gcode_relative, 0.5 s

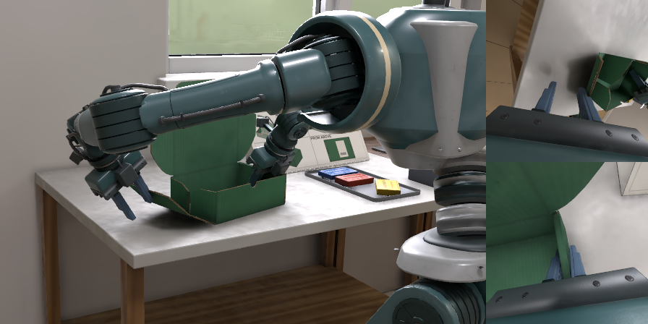R 538 -104 27, 56 1 -83, 5 -100 3, 12. L 503 260 54, 1 -54 -84, 1 -84 54, 40. Base. Camera -579 1004 465, 70 -67 -23, -69 -73 3

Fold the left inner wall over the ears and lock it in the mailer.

T2 G91 G1 X-2.0 Y-26.1 Z20.4 A0.9 B-0.2 C1.2 S52.5
